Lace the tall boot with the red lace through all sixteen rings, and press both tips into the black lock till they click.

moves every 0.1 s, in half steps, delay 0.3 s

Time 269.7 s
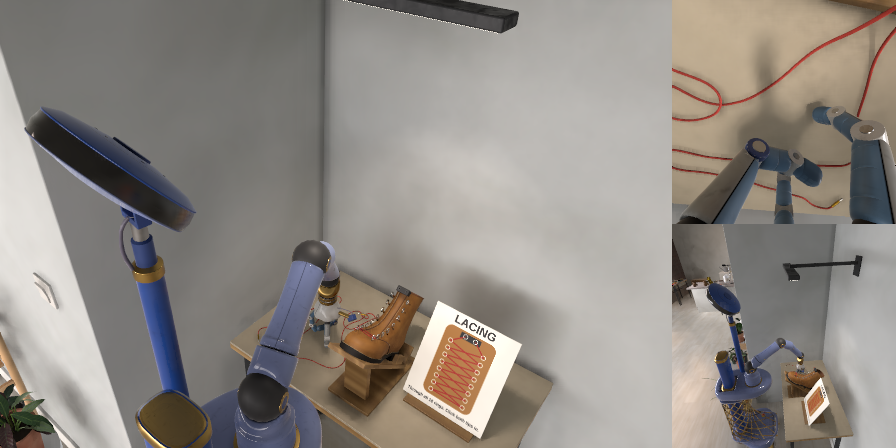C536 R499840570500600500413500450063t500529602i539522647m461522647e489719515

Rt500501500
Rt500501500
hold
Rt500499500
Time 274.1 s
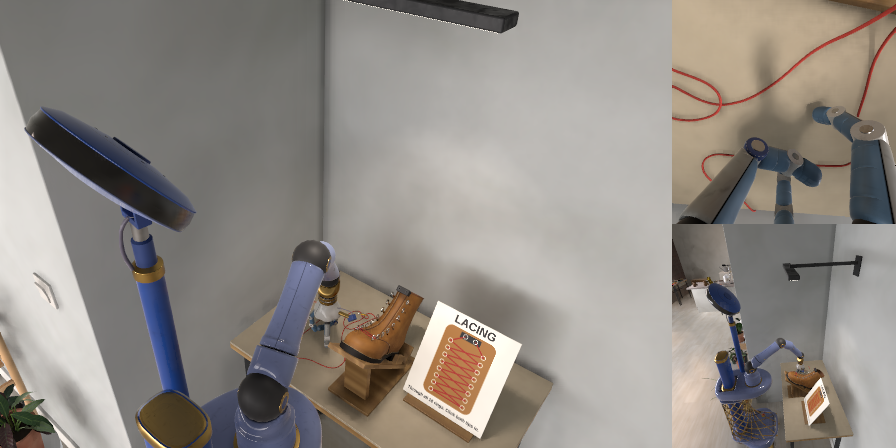C536 R499840570500600500413500450062t500528602i539522647m461522647e489719515

hold
hold
Rt500499500
hold
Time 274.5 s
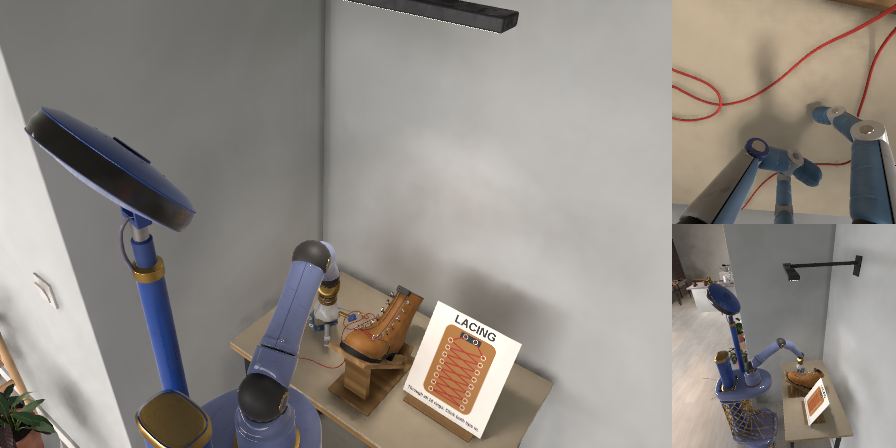C536 R499840570500600500413500450062t500529602i539522647m461522647e489719515

hold
Rt500501500
Rt500501500
hold
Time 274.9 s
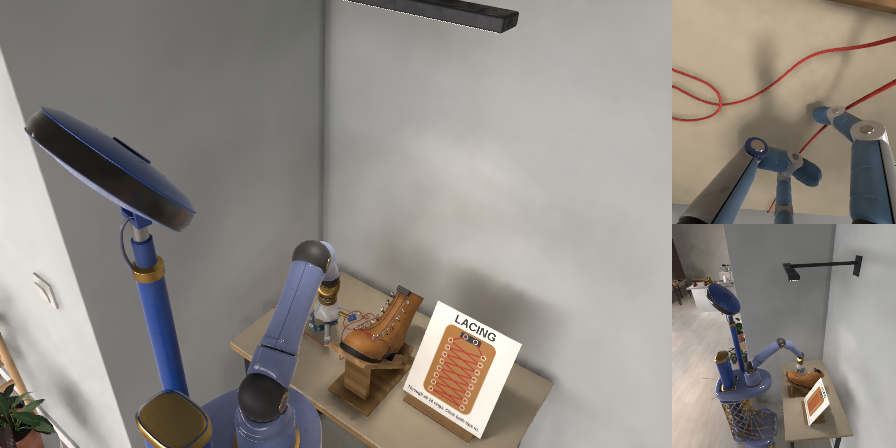C536 R499840570500600500413500450062t500528602i539522647m461522647e489719515

hold
Rt500499500
hold
hold
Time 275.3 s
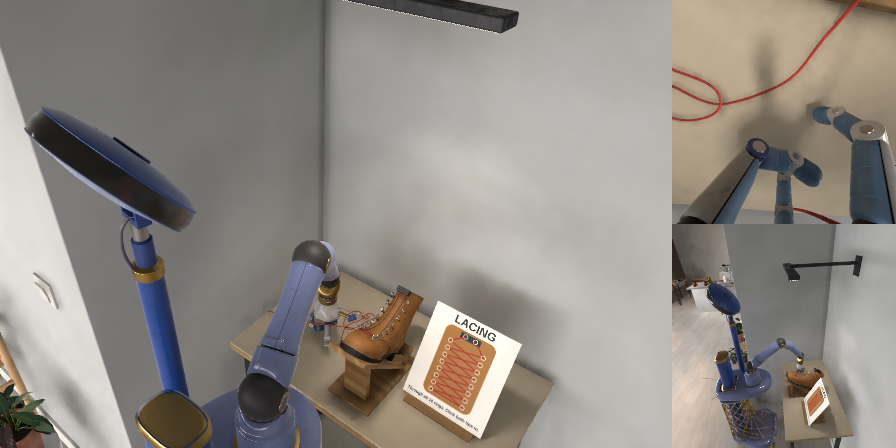C536 R499840570500600500413500450063t500529602i539522647m461522647e489719515

Rt500500501
Rt500501500
hold
Rt500500499
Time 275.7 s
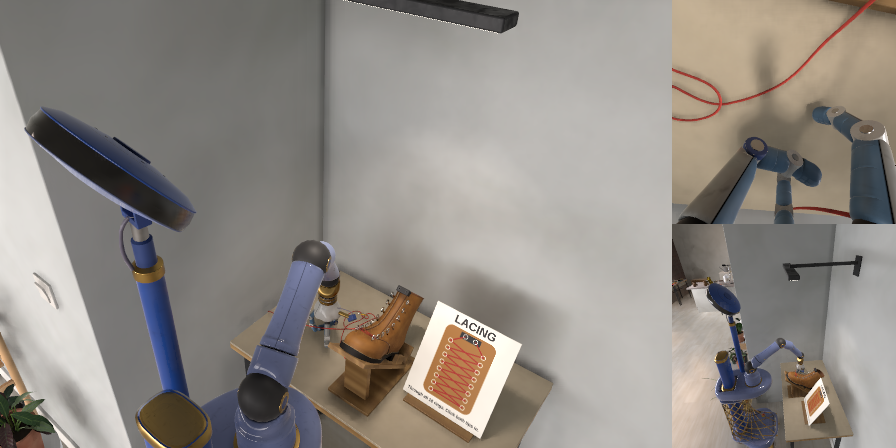C536 R499840570500600500413500450062t500528602i539522647m461522647e489719515

Rt500499500
hold
Rt500500499
Rt500501500
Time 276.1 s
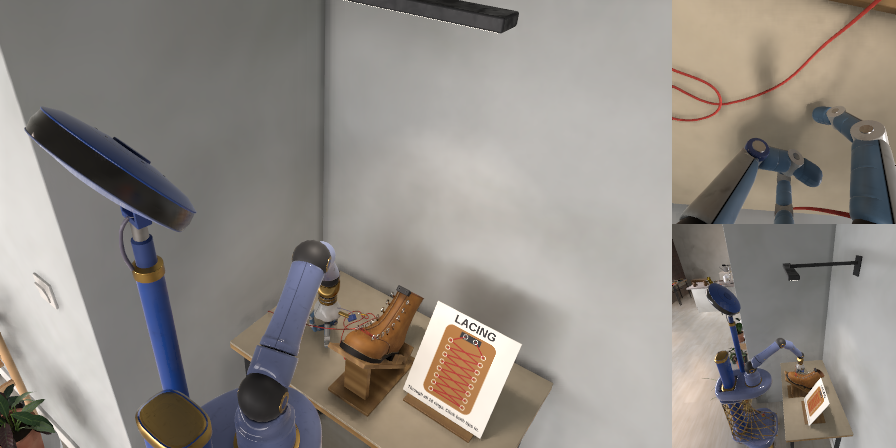C536 R499840570500600500413500450062t500528602i539522647m461522647e489719515

hold
hold
hold
Rt500499500
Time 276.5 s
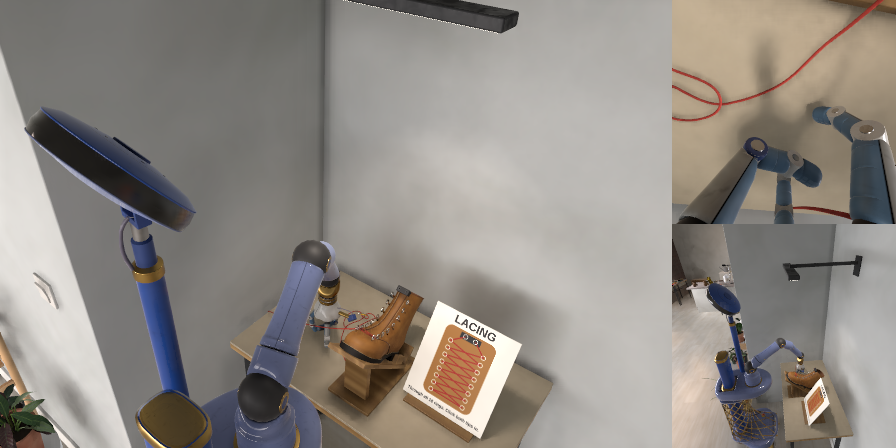C536 R499840570500600500413500450062t500528602i539522647m461522647e489719515

hold
hold
Rt500500501
Rt500501500
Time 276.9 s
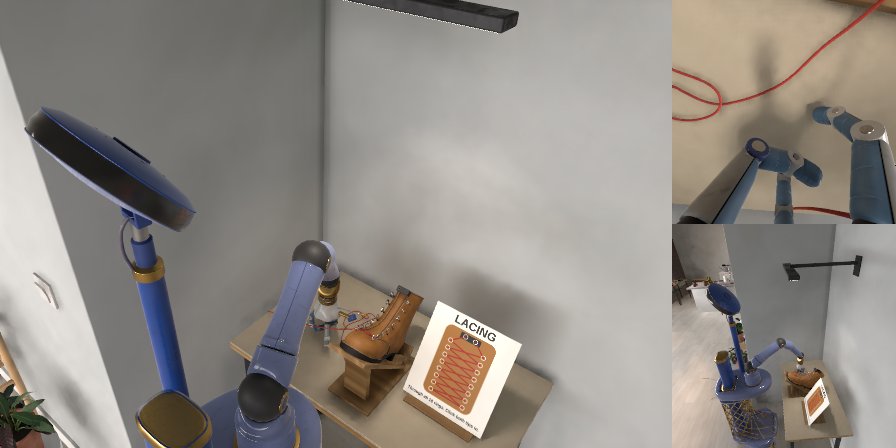C536 R499840570500600500413500450062t500528602i539522647m461522647e489719515

hold
Rt500500499
Rt500499500
hold
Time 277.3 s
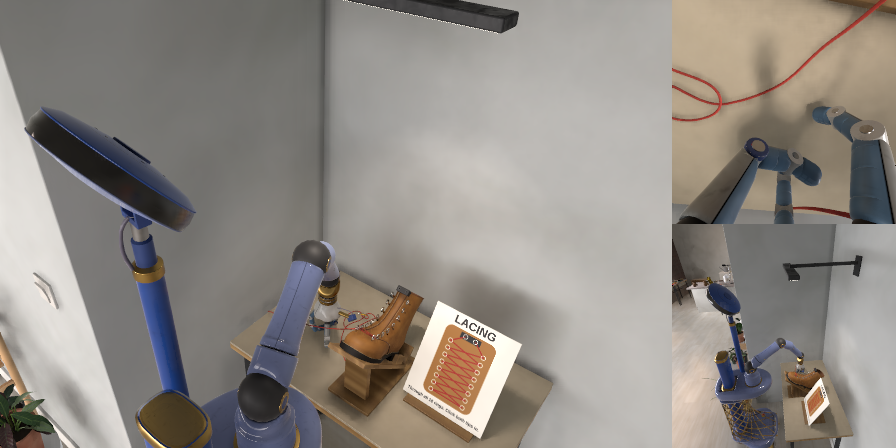C536 R499840570500600500413500450062t500528602i539522647m461522647e489719515

hold
Rt500501500
hold
hold
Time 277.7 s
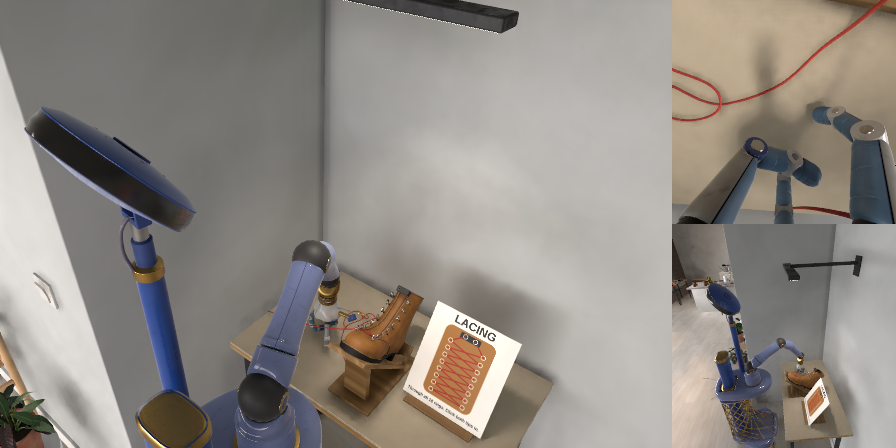C536 R499840570500600500413500450062t500528602i539522647m461522647e489719515

Rt500499500
Rt500499500
hold
hold
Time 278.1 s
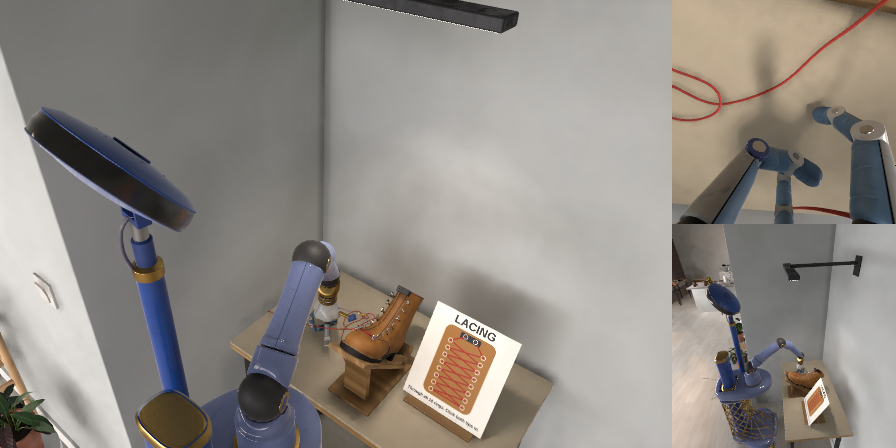C536 R499840570500600500413500450062t500529602i539522647m461522647e489719515

Rt500501500
hold
hold
hold
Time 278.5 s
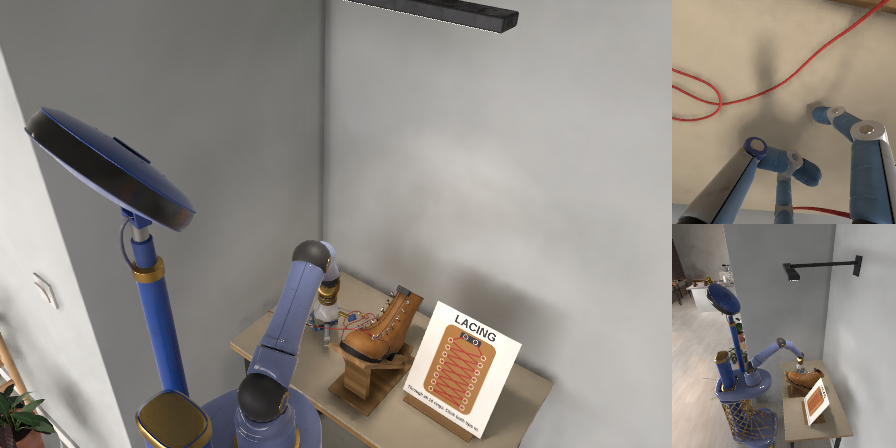C536 R499840570500600500413500450062t500528602i539522647m461522647e489719515

Rt500499500
hold
hold
Rt500501500
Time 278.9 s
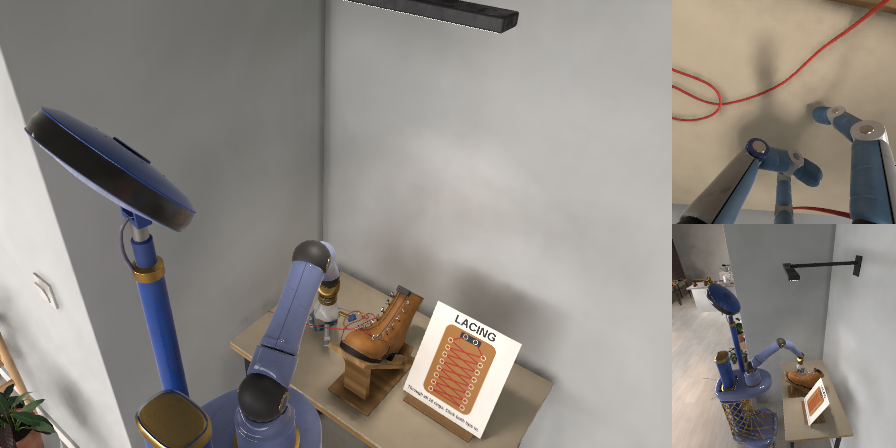C536 R499840570500600500413500450062t500529602i539522647m461522647e489719515

Rt500501500
hold
Rt500499500
hold
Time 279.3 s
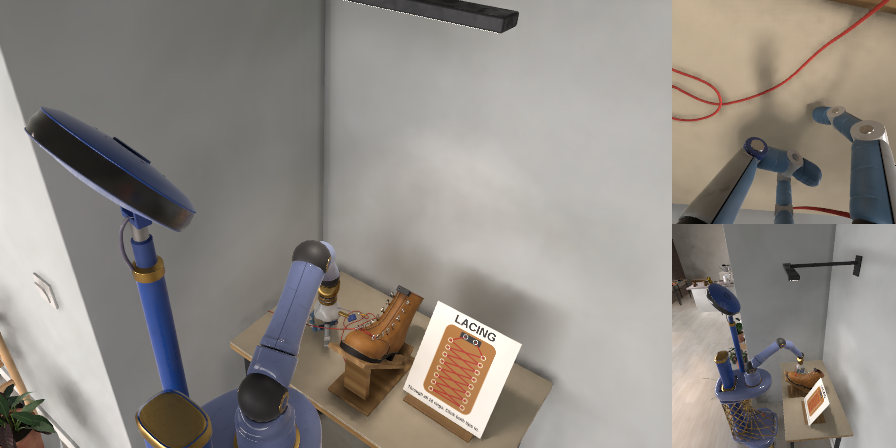C536 R499840570500600500413500450062t500529602i539522647m461522647e489719515

hold
hold
Rt500501500
hold
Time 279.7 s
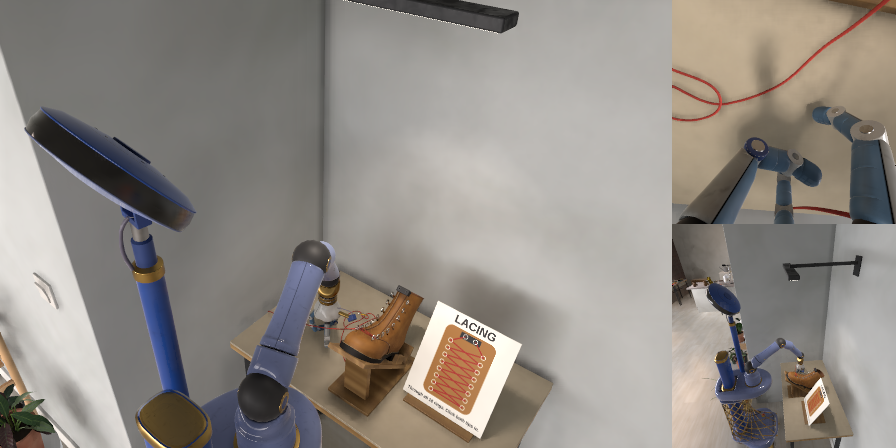C536 R499840570500600500413500450062t500528602i539522647m461522647e489719515

hold
hold
Rt500499500
hold
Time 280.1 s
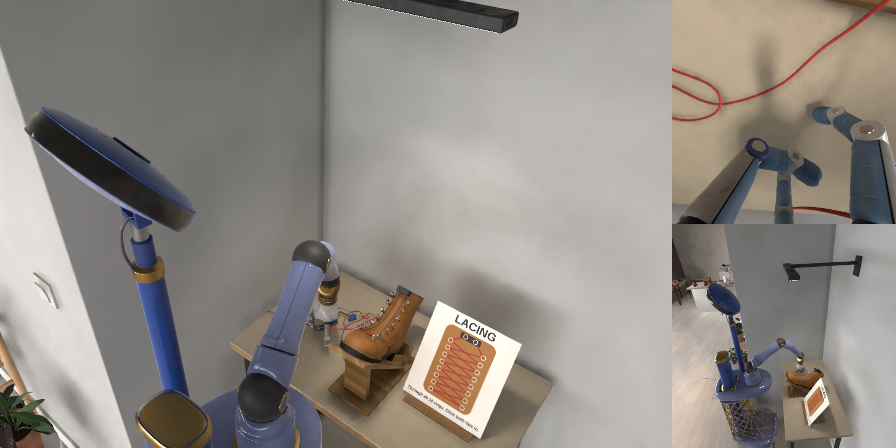C536 R499840570500600500413500450062t500529602i539522647m461522647e489719515

hold
Rt500501500
Rt500501500
hold
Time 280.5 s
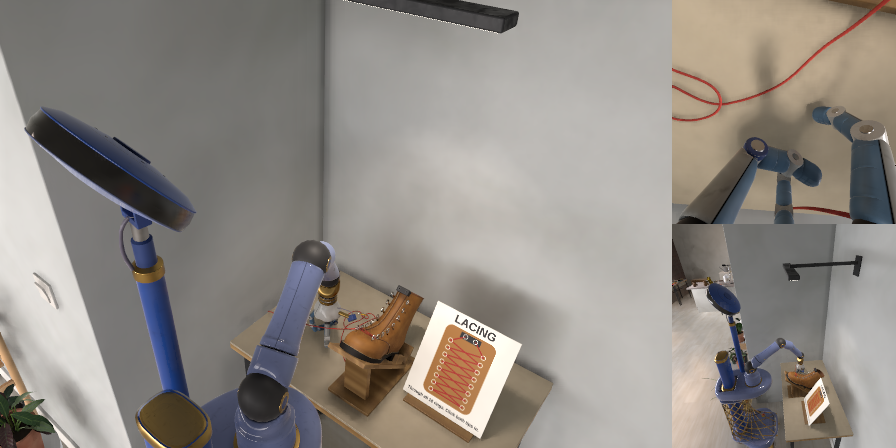C536 R499840570500600500413500450062t500528602i539522647m461522647e489719515

hold
Rt500499500
hold
B502501500
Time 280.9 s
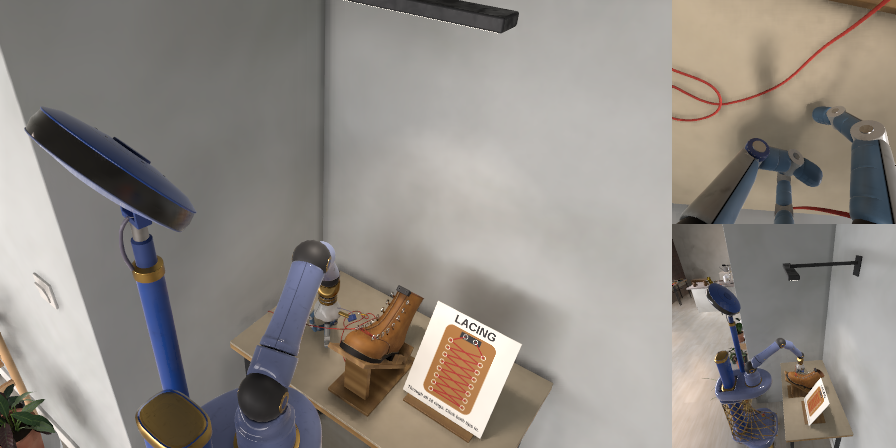C536 R499840570500600500413500450063t500529602i539522647m461522647e489719515

B509504500
Rt500501500 B519509500
B525512501
Rt500500499 B525512501
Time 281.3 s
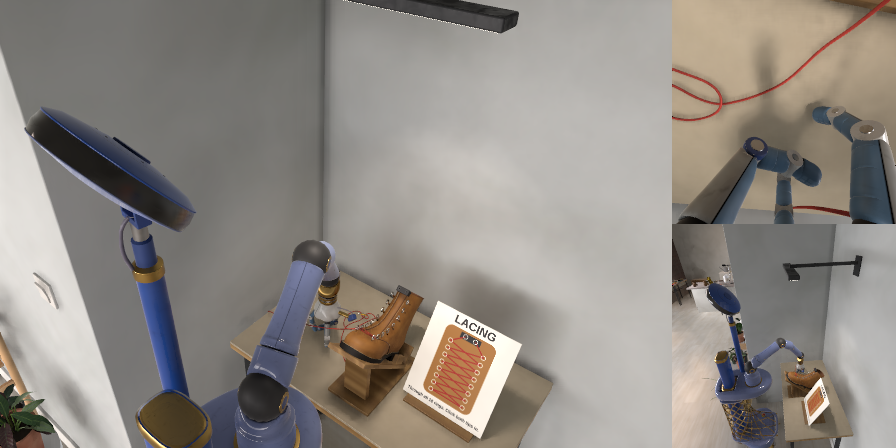C536 R500840572500600501413500450062t500528602i539522647m461522647e489719516

Rt500499500 B519508500
hold
Rt500501500
Rt500501501
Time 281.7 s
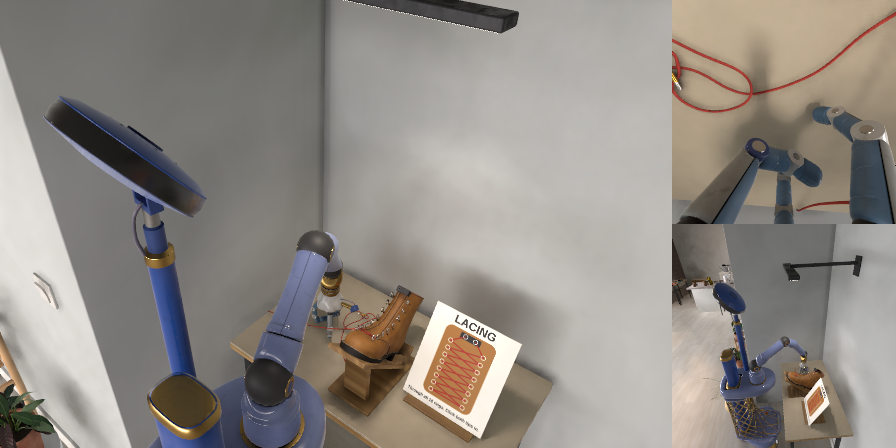C536 R502840583500600500413500450062t500528602i539522647m461522647e491719527

Rt500501500
hold
Rt500499500
hold
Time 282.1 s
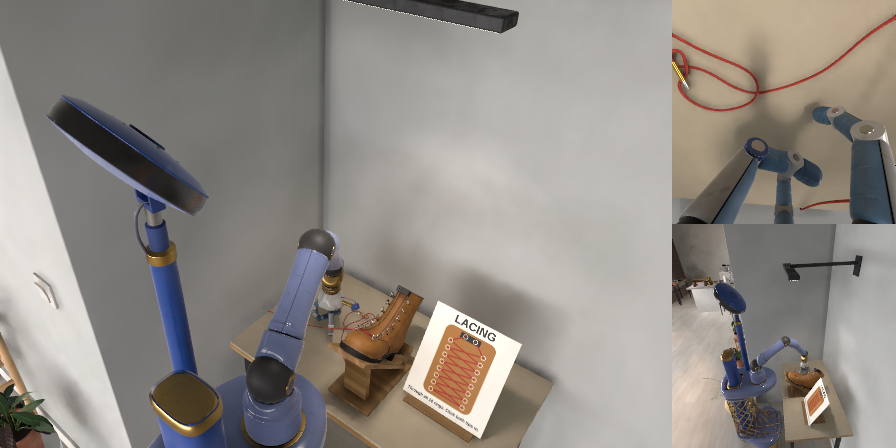C536 R502840583500600500413500450063t500529603i539522647m461522647e492719527

hold
Rt500500499
Rt500501500
R504498502500512500500t500477521i495497494m505497494
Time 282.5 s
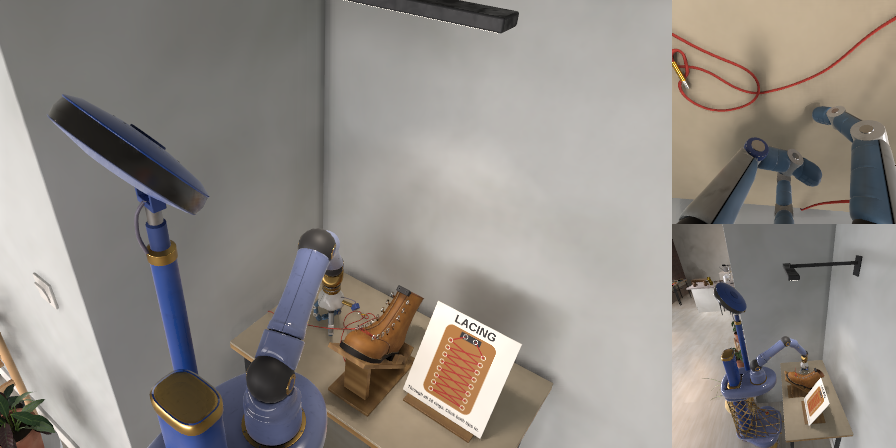C536 R502840583500600500413500450062t500528603i539522647m461522647e492719527

R509498504500534500500t500456531i490494488m510495488
R516498507500560500500i489494487m511494487
R522496510500580500500t500475512i491495491m509495491
R527494512500594500500i491495496m509495496
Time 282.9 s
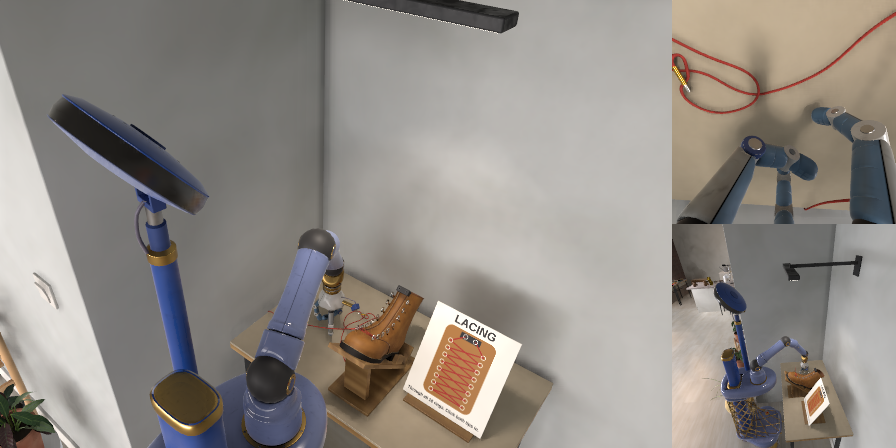C536 R504840583500600500406500465032t500500626i531518639m469518639e491719528

R527494514501596498500i491495499m509495499
R527494512501598498500i489494499m510494499
R527494512500598500500t500499500i499499499m501499499
R527494512500596500500t500503498i497498497m504498497e480518515
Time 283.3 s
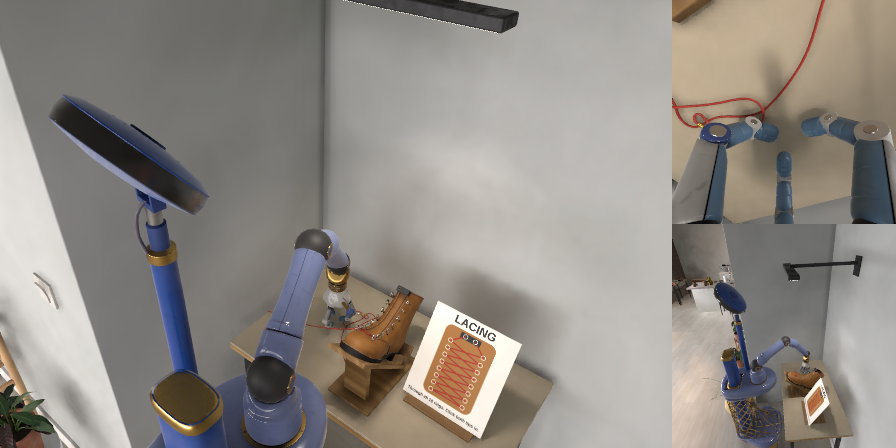C536 R509839586500600500403500524028t500485633i522513633m478513633e489721529

R527496514500596500500t500501500i497498500m504498500
R527496512501598498500t500500501i497498501m503498501
R528498510501598498500i497499501m503498501
R527500512500598500500t500500499m501499499
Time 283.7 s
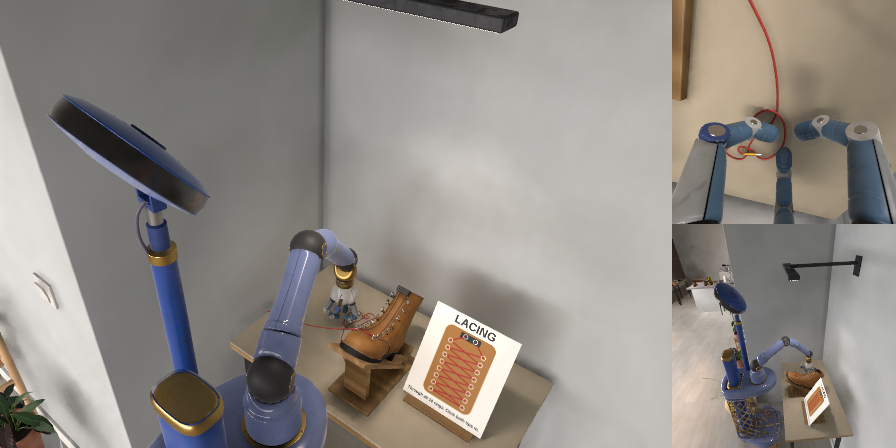C536 R514838588500600500444500583019t500486632i517510631m483510631e485725532

R527502512500598500500t500504498i495497497m505497497
R527504512501598498500t500500499i499499500m501499500
R527506512501596498500t500502499i497498498m503498499
R527508512500598500500t500497502i501500502m499501502
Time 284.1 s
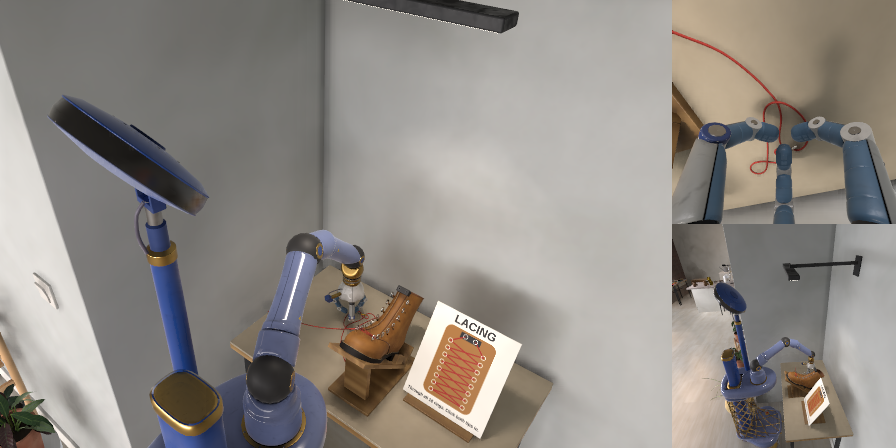C536 R521838591500600500521500598013t500487631i513508631m487507631e483730535

R527508512500598500500t500498501
R527508512501598498500e496538514
R526506511501598498500
R525506513501598498500
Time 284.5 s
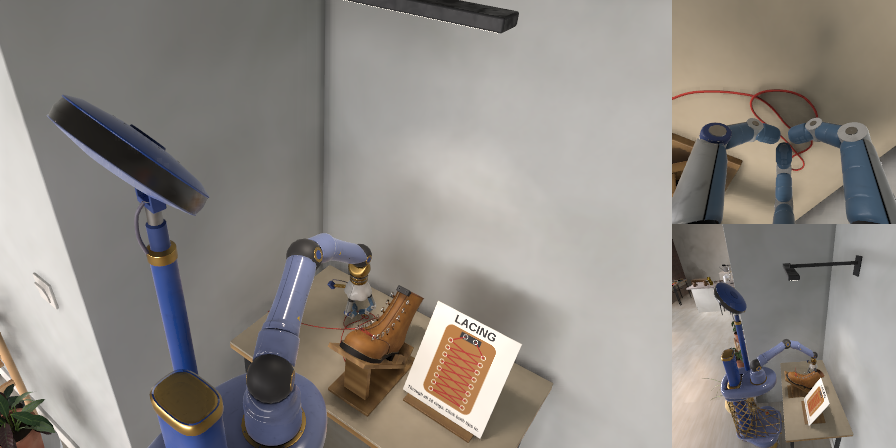C536 R526839594499600499575501566013t500485632i513507632m487507632e483737538

R527508512501596498500
R524508511501584498500
R516506507503564499500
R511502505503538499500
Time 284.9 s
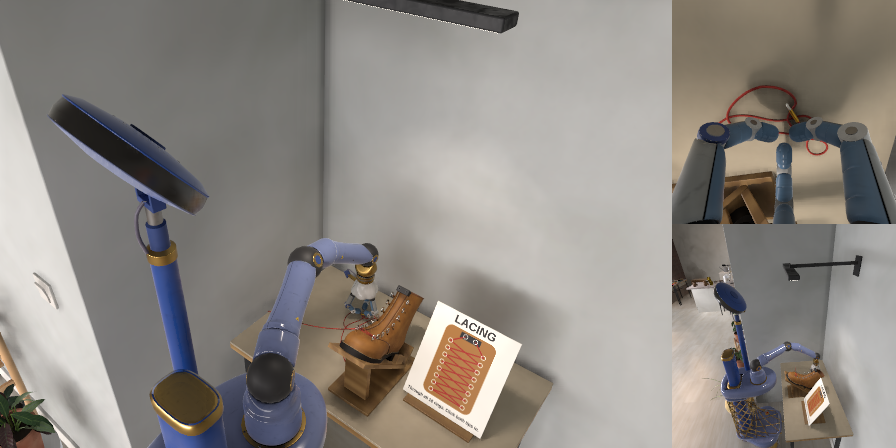C536 R532841597500600499600500492015t500485632i513507633m487508633e484745540

hold
R500500500500504500500
hold
hold
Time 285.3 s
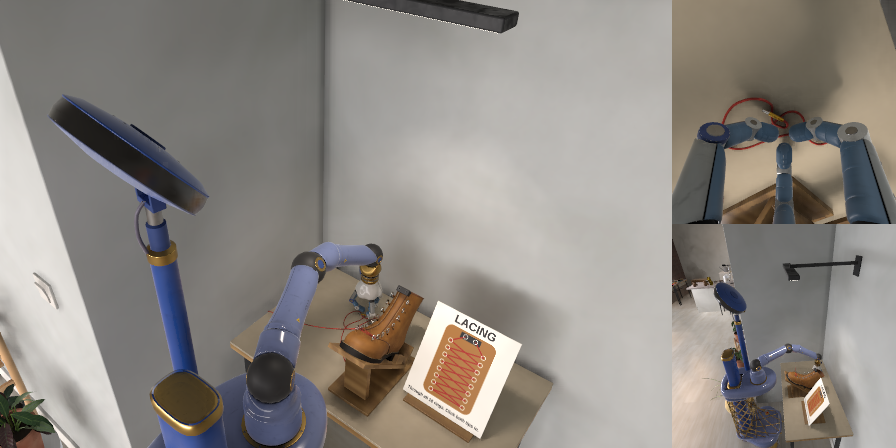C536 R534842598500600500595500468015t500485632i513507633m487508633e486748540

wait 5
Rt500504504
Rt500505502
Rt500510495
Rt500510495
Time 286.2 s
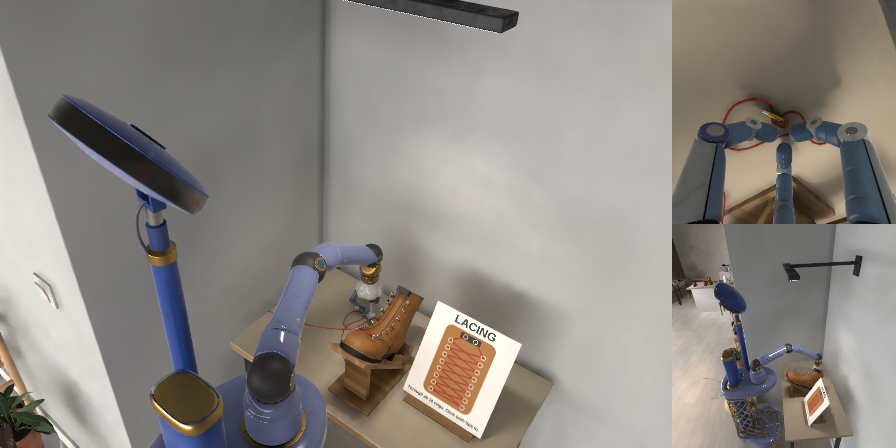C536 R534842597500600500595500468014t500485633i513507633m487508633e486748540

Rt500510495
Rt500509494
Rt500509494
Rt500509493
